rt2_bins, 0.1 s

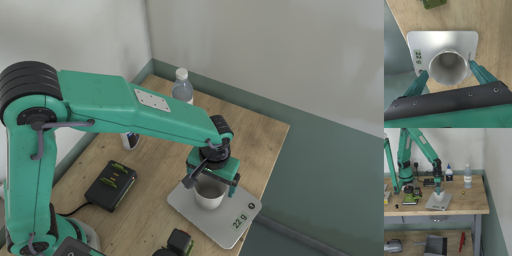R 301 -254 107, 0 0 -100, 0 100 0, 100. Camera -53 -377 828, 54 27 -80, 45 -89 0

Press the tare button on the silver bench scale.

0 131 116 130 128 128 129 116
